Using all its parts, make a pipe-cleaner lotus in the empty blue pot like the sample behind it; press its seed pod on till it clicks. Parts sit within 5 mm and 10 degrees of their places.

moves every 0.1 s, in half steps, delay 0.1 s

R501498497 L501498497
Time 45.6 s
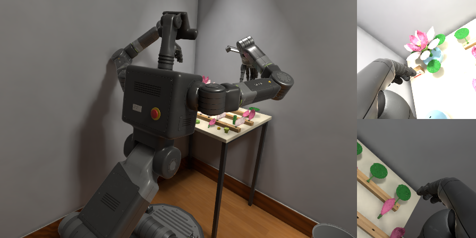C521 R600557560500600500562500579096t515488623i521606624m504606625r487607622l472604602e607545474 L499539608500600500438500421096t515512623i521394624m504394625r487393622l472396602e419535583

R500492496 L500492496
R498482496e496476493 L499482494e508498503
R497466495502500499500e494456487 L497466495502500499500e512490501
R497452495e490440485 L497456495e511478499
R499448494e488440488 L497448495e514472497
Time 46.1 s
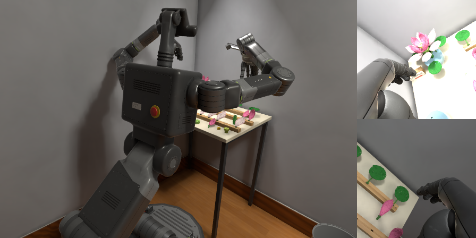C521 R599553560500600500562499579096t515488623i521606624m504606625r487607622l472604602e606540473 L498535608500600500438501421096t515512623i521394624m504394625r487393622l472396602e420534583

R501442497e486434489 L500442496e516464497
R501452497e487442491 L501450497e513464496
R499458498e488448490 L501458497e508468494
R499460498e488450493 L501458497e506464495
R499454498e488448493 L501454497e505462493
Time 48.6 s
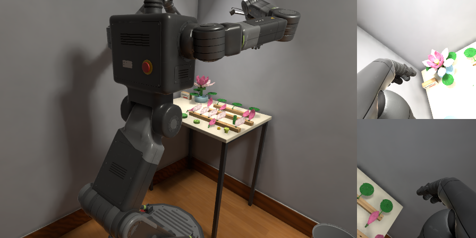C521 R600512560500600500562500578096t515488623i521606624m504606625r487607622l472604602e597488466 L499494608500600500438500421096t515512623i521394624m504394625r487393622l472396602e428500579

L533512466504512505500e503492501
L551520449507520505500e512498501
L560528435509524505500
L567536423509530505500
L566544417509532505500
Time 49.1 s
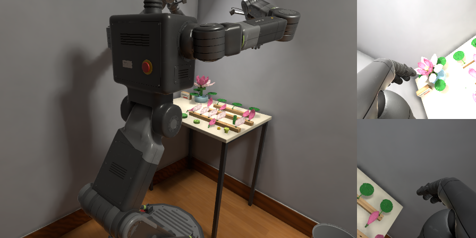C521 R600512560500600500562500578096t515488623i521606624m504606625r487607622l472604602e597488466 L509499598497600506427502431096t515512623i521394624m504394625r487393622l472396602e431500579

L562548412508534503500
L554550409504534500500
L547552408502534499500
L541556407501534497500
L535556407498532496500
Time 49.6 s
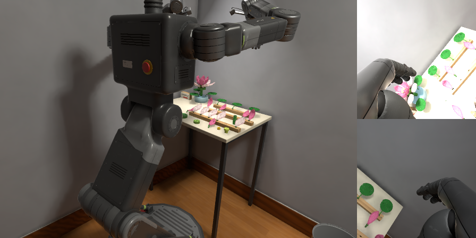C521 R600512560500600500562500579096t515488623i521606624m504606625r487607622l472604602e597488466 L523512576498599512410504456096t515512623i521394624m504394625r487393622l472396602e439507580

L530558406496532495500
L521560405492532493500
L516562405489532492500
L508560407487530491500
L504562407481530489500
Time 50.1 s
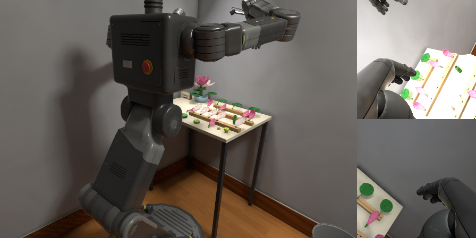C521 R600512560500600500562500578096t515488623i521606624m504606625r487607622l472604602e597488466 L530528553506600506402507482096t515512623i521394624m504394625r487393622l472396602e442518578

L497564408478528486500
L492566410473524486500
L488566415471518485500
L484568421466514485500
L481572434464508486500
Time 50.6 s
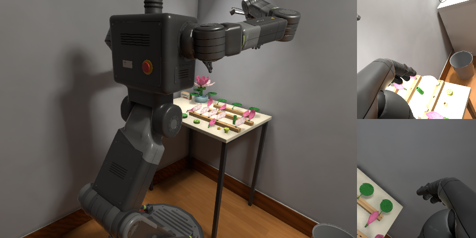C521 R600512560500600500562500578096t515488623i521606624m504606625r487607622l472604602e597488466 L529544529517597483401517500096t515512623i521394624m504394625r487393622l472396602e437535573

L478578446462502490500
L477584462463492493500
L473592473462486496500
L471602485467480501500
L467606496471476505500
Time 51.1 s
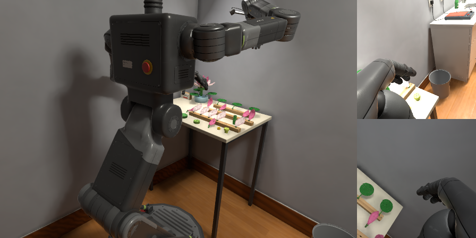C521 R600512560500600500562500578096t515488623i521606624m504606625r487607622l472604602e597488466 L524565518525585453403522489096t515512623i521394624m504394625r487393622l472396602e418551561

L463608502478476509500
L458608505481476511500
L454606507486476513500
L451604508489476514500
L450598507492480515500
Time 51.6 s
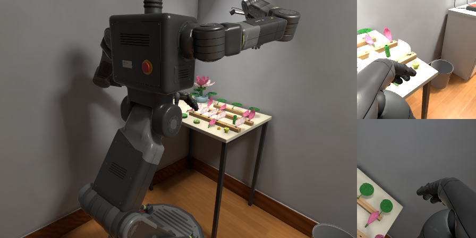C521 R600512560500600500562500578096t515488623i521606624m504606625r487607622l472604602e597488466 L514593518529578445407510466096t515512623i521394624m504394625r487393622l472396602e400556549

L444600505494480516500
L442598504495482518500
L439594503498482519500
L435590503498484519500
L430590498501484520500
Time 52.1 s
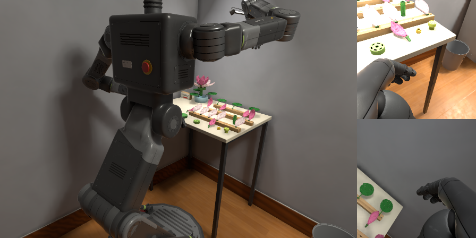C521 R600512560500600500562500578096t515488623i521606624m504606625r487607622l472604602e597488466 L499617520526580446413495451096t515512623i521394624m504394625r487393622l472396602e391556540

L428586499501486520500
L427584496501486520500
L423580497503488521500
L421580494503488521500
L419576493503490521500
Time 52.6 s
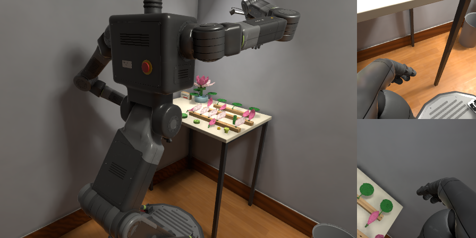C521 R600512560500600500562499578096t515488623i521606624m504606625r487607622l472604602e597488466 L480639520519584449422481441096t515512623i521394624m504394625r487393622l472396602e384556530

L417574489503490521500
L412572489504492522500
L412568489504492522500
L412564487504492522500
L408564485504492522500
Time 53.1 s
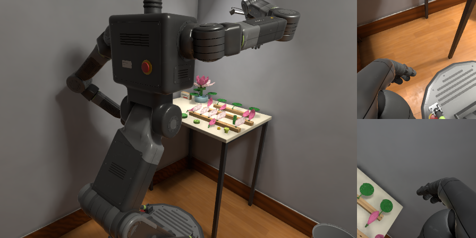C521 R600511560500600500562499578096t515488623i521606624m504606625r487607622l472604602e597488466 L458658518507587452431469434096t515512623i521394624m504394625r487393622l472396602e380556521

L408562480504494522500
L408560480504496522500
L407556478502496523500
L405554478502496523500
L405552473504498522500
